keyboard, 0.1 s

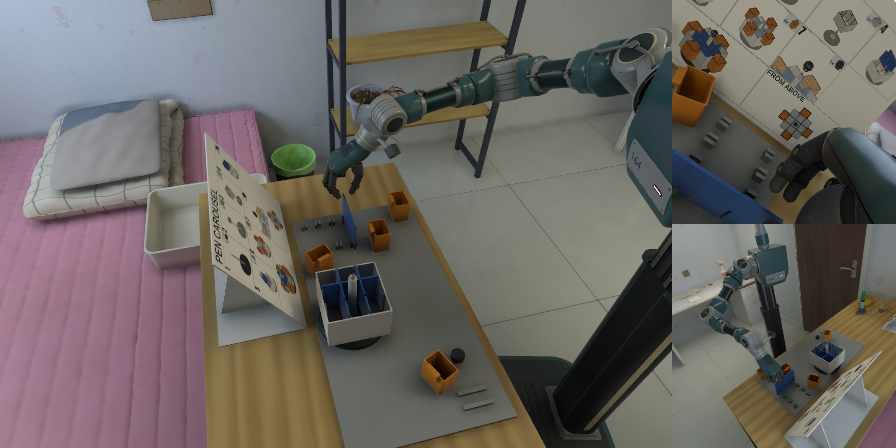R 7 766 880, -1 100 0, -97 -1 -23, 21, tips 15 29 124, 23 65 125, 6 65 125, -10 41 66, -21 39 59. Base. Camera 884, -1 71 71, 100 2 0

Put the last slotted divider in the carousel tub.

> f6 x7
